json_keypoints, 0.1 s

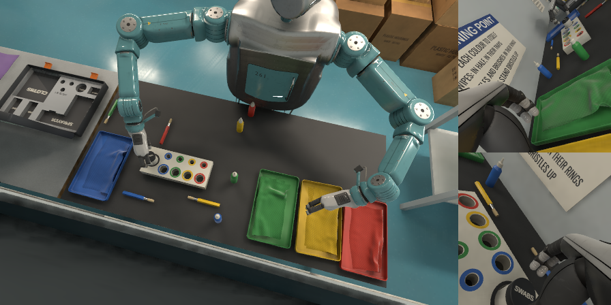R 530 -410 100, 2 -1 -100, 94 33 1, 58, tips 15 10 124, 21 83 126, 4 83 125. L 581 272 142, 14 -13 -98, -46 87 -18, 64, tips 15 -7 124, 21 -86 125, 4 -86 125. Base. Camera 805 -18 1003, -38 -8 -92, -24 97 2
{"right": {"points": [528.1, -409.1, 220.1, 493.3, -423.4, 99.6, 567.2, -397.5, 100.6], "thumb": [14.8, 10.0, 124.3], "index": [21.0, 83.3, 125.5], "middle": [4.1, 83.3, 125.4]}, "left": {"points": [564.2, 288.2, 260.1, 561.7, 308.6, 134.6, 600.1, 235.6, 150.1], "thumb": [15.2, -7.4, 124.0], "index": [21.4, -86.4, 125.3], "middle": [3.8, -86.3, 125.1]}, "base": [0.0, 0.0, 0.000]}

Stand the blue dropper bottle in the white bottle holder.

{"right": {"points": [546.5, -376.8, 241.1, 510.5, -390.4, 120.9, 584.7, -365.8, 121.3], "thumb": [15.0, 9.3, 124.3], "index": [20.9, 84.1, 125.4], "middle": [4.2, 83.8, 125.4]}, "left": {"points": [564.3, 288.4, 259.9, 561.8, 308.7, 134.5, 600.2, 235.7, 149.9], "thumb": [15.2, -7.7, 124.0], "index": [21.3, -85.9, 125.3], "middle": [3.8, -86.0, 125.0]}, "base": [0.0, 0.2, 0.000]}
